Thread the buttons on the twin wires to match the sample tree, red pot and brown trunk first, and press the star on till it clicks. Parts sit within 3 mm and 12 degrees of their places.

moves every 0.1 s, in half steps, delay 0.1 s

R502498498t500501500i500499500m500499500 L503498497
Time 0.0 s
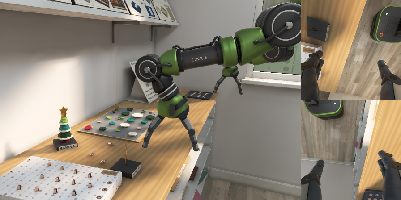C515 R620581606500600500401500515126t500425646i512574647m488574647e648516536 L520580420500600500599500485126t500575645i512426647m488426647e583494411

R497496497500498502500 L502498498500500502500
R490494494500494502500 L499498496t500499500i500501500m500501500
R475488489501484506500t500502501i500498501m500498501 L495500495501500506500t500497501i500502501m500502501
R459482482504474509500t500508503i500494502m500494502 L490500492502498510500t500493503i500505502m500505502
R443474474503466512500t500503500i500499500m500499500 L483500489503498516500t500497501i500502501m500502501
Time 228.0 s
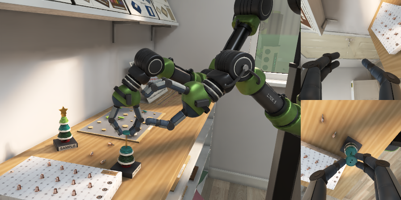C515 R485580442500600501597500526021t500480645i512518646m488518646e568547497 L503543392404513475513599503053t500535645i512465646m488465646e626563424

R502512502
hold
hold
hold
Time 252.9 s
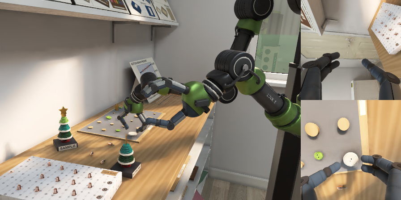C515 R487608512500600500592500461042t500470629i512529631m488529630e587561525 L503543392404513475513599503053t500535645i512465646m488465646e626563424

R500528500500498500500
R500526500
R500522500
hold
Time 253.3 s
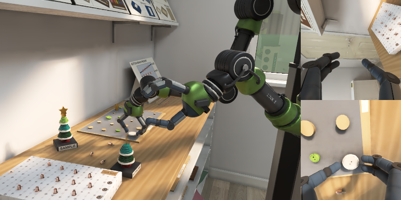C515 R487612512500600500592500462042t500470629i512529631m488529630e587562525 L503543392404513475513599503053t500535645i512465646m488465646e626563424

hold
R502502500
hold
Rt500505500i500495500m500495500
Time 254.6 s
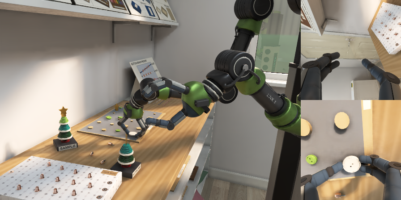C515 R487614512500600500593500462032t500476629i512524631m488524630e587562525 L503543392404513475513599503053t500535645i512465646m488465646e626563424

hold
hold
R500488500i500493497
R502476498
R500458480500496500500
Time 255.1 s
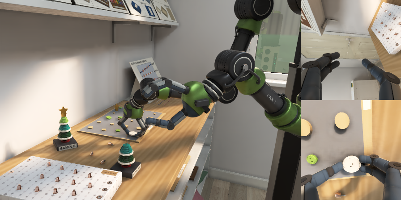C515 R487614512500600500593500462031t500476629i512524631m488524630e587562525 L503543392404513475513599503053t500535645i512465646m488465646e626563424

R501444456500490500500
R500436426500482500500
R500436402500476500500
R501438386500472500500
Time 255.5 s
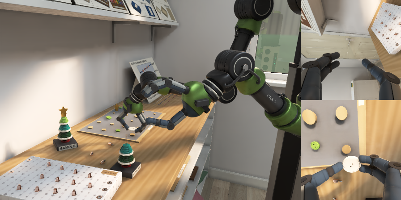C515 R487605505500600500595500468031t500476629i512524630m488524630e586561524 L503543392404513475513599503053t500535645i512465646m488465646e626563424

R503438379500470500500
R501438378500470500500
R503438379500470498500
R501438380500470498500
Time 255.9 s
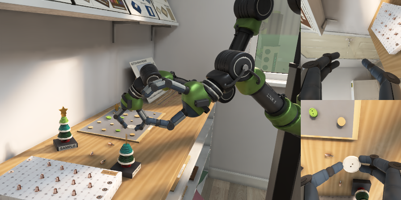C515 R486595485500600501599501484031t500476629i512524630m488524630e582559518 L503543392404513475513599503053t500535645i512465646m488465646e626563424

R501438380498470500500
R503438377498470500500
R503438377498470500500
R503444377500470500500
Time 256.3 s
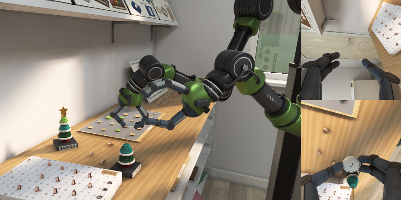C515 R486586466500600500600500500031t500476629i512524630m488524630e576555510 L503543392404513475513599503053t500535645i512465646m488465646e626563424

R503450377500470500500
R503468383498472500500
R502486394498474500500
R502502420498480500500
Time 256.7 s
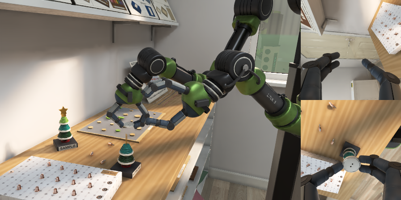C515 R486579446500600501599500517031t500476629i512524630m488524630e570549500 L503543392404513475513599503053t500535645i512465646m488465646e626563424

R502510448
R502510474498494500500
R501506490
hold
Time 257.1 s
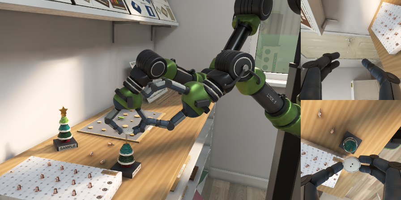C515 R486580437500600500597500524031t500476629i512524630m488524630e568546495 L503543392404513475513599503053t500535645i512465646m488465646e626563424

hold
R502498502
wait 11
R502498504
hold
hold
hold
hold
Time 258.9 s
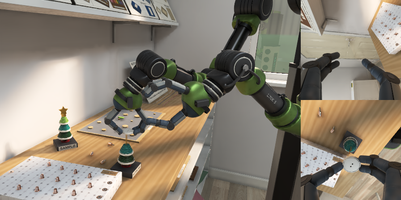C515 R486580437500600500597500524031t500476629i512524630m488524630e568546495 L503543392404513475513599503053t500535645i512465646m488465646e626563424

R500498504
R501498508
R499498512500498500500
R499498514
R497498516
R497498516
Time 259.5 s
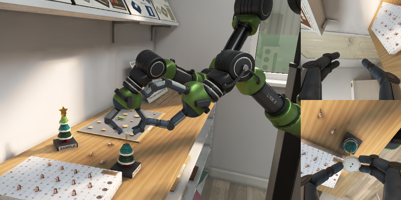C515 R486580438500600500597500525031t500476629i512524630m488524630e568546495 L503543392404513475513599503053t500535645i512465646m488465646e626563424

R499498514
R499498514t500507498m500493497
R499500514
R499502514
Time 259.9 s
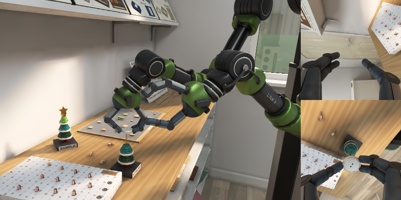C515 R485580440500600500597500525031t500476629i512524630m488524630e568547496 L503543392404513475513599503053t500535645i512465646m488465646e626563424

R499504512
R499508508
R500510504
R502512502
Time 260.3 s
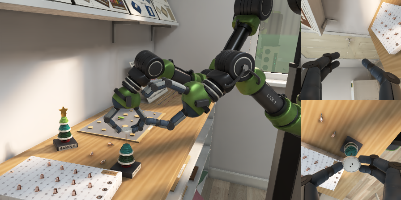C515 R485581442500600500597500525031t500475629i512524630m488523630e568548497 L503543392404513475513599503053t500535645i512465646m488465646e626563424

R502512502
R502512502
R502512502
R502512502
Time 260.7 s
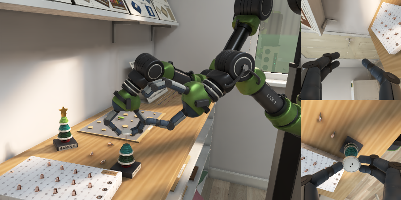C515 R485583442500600500597500525031t500475629i512524630m488523630e568548498 L503543392404513475513599503053t500535645i512465646m488465646e626563424

R502512502
R502510502
hold
R502504502500498502500
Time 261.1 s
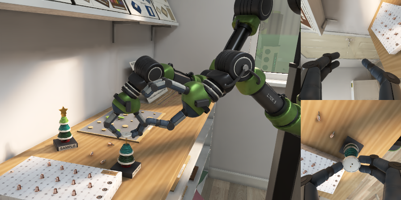C515 R485585442500600500597500525031t500475629i512524630m488523630e569548498 L503543392404513475513599503053t500535645i512465646m488465646e626563424

hold
hold
R502498502500500500500
hold
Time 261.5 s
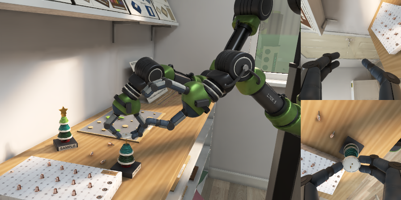C515 R485586442500600500597500526031t500475629i512524630m488523630e569548498 L503543392404513475513599503053t500535645i512465646m488465646e626563424

R502500502
R502506502
R502516502
R502528504
R502530502
R500528502
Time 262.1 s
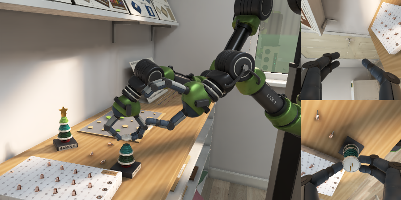C515 R485588442500600500597500525031t500475629i512524630m488523630e569549498 L503543392404513475513599503053t500535645i512465646m488465646e626563424

R502518502
hold
R502502502t500504498i500497499m500497499
Rt500501500i500499500m500499500
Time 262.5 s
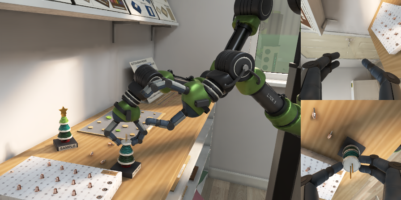C515 R485592442500600500597500525031t500475629i512524630m488523630e570549499 L503543392404513475513599503053t500535645i512465646m488465646e626563424

Rt500498500i500501500m500501500
Rt500497500i500503500m500503500
Rt500496500i500504500m500504500
Ri500504500m500504500
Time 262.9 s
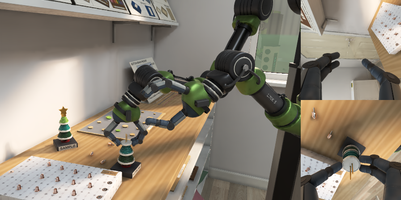C515 R485592442500600500597500525035t500473630i512525630m488525630e570549499 L503543392404513475513599503053t500535645i512465646m488465646e626563424

hold
Rm500502500
Rt500499500
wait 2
R502486502
R502470502
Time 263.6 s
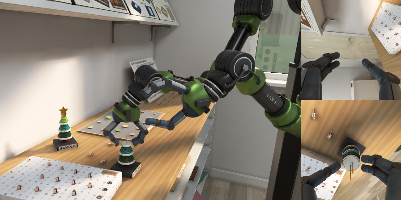C515 R485592442500600500597500525042t500470630i512529630m488529630e570549499 L503543392404513475513599503053t500535645i512465646m488465646e626563424

R500442504
R499424512500502500500
R496432548500512500500
R491458587500520500500
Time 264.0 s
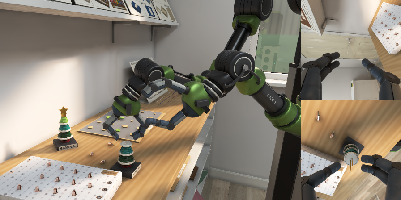C515 R485585442500600500597500525043t500470630i512529630m488529630e569548498 L503543392404513475513599503053t500535645i512465646m488465646e626563424

R487490619500528500500
R484512636500532500500t500501500
R485526642500534500500
R485532642500534500500
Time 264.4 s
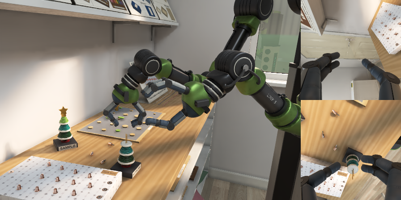C515 R483581458500600500599500512043t500470630i512529630m488529630e570551505 L503543392404513475513599503053t500535645i512465646m488465646e626563424

R485534642500532500500i500499500m500499500
R485534642500532500500i500499500m500499500
R485534642502532500500
R483534642502534500500t500501500
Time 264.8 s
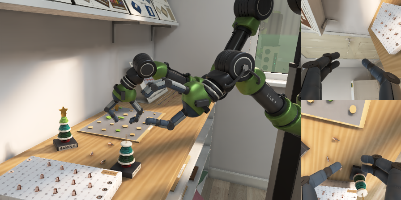C515 R480587481500600499600500494041t500470630i512529630m488529630e573555514 L503543392404513475513599503053t500535645i512465646m488465646e626563424

R483534642502534500500
R483534642500534500500
R485534642500534500500i500499500m500499500
R485534642500534500500i500499500m500500501
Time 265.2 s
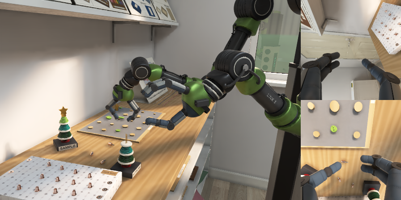C515 R476592504500600500597500475040t500471630i512528630m488528630e575557521 L503543392404513475513599503053t500535645i512465646m488465646e626563424

R485534642502532500500m500499500
R485534642502532500500t500501500
R483534640502534502500i500499500
R483534640500534502500m500499500
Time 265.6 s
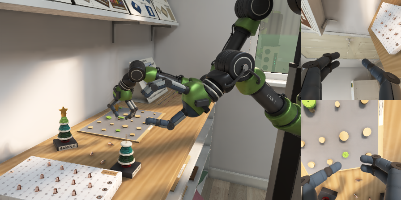C515 R474598526501600499591499458039t500471630i512528630m488528631e574557527 L503543392404513475513599503053t500535645i512465646m488465646e626563424

R483534642500534502500
R485532640502532500500
R486530631502530500500i500499500m500499500
R487526619502528500500
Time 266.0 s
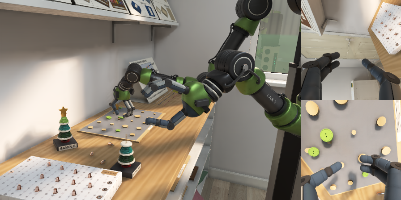C515 R470604549500600499581499442038t500472630i512527630m488527631e571556533 L503543392404513475513599503053t500535645i512465646m488465646e626563424

R491522593502522502500
R495514565502516502500
R497506536
R499502516
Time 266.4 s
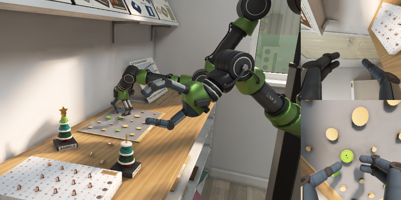C515 R468608566500600500573500431037t500472630i512526630m488526631e566553539 L503543393404513475513599503053t500535645i512465646m488465646e626563424

R500500506500502500500
hold
R502498500
hold
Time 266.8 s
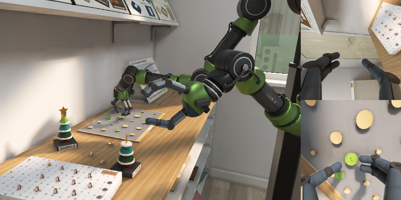C515 R468609568500600500571500430037t500472630i512526630m488526631e566553539 L503543392404513475513599503053t500535645i512465646m488465646e626563424

hold
hold
hold
R502498496
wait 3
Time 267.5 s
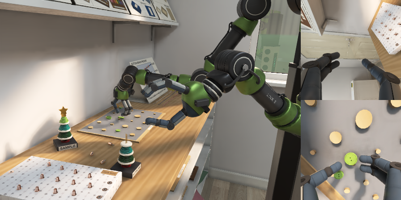C515 R468608567500600500571500430037t500472630i512526630m488526631e566553539 L503543392404513475513599503053t500535645i512465646m488465646e626563424

hold
R504498500498500502500
R504498502494500502500
R504500502488500505500
R502500504485500509500
R502500504481500512500
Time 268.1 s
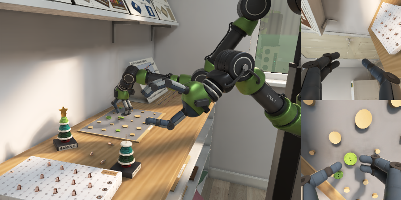C515 R468609567499600497571499430037t500472630i512526630m488526631e566553540 L503543392404513475513599503053t500535645i512465646m488465646e626563424

R502502504481500512500
R502512502485500509500
R502522498490500505500
R500526496
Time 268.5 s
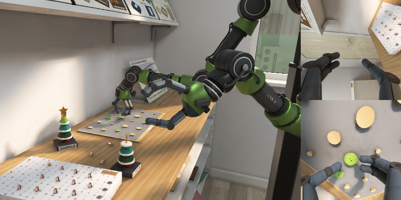C515 R468609568493599487571496430037t500472630i512526630m488526631e568554541 L503543393404513475513599503053t500535645i512465646m488465646e626563424

R500524496
R500516498
R502508498
hold
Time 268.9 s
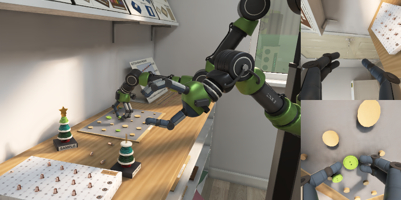C515 R468614567493599485571495430037t500472630i512526630m488526631e568554542 L503543392404513475513599503053t500535645i512465646m488465646e626563424

hold
Rt500504500i500496500m500496500
Rt500505500i500495500m500495500
Rt500505500m500495500
Rt500505500i500495500m500495500
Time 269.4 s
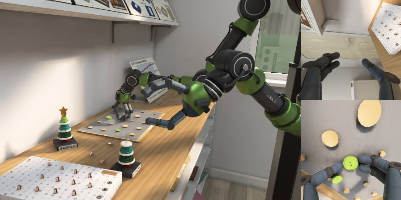C515 R468614567492599485571495430031t500475629i512523630m488523631e568554542 L503543392404513475513599503053t500535645i512465646m488465646e626563424

Rt500499500i500500501m500495500
Rt500501500i500499500m500499500
Rt500503498i500498499m500499499
Rt500506497i500496498m500498498
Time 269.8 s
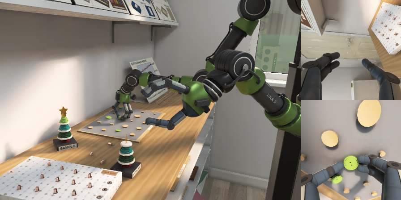C515 R468614567492599485571495430028t500476630i512522631m488520631e568554542 L503543392404513475513599503053t500535645i512465646m488465646e626563424

Rt500504498i500498499
Rt500504499i500497499
hold
R502496500
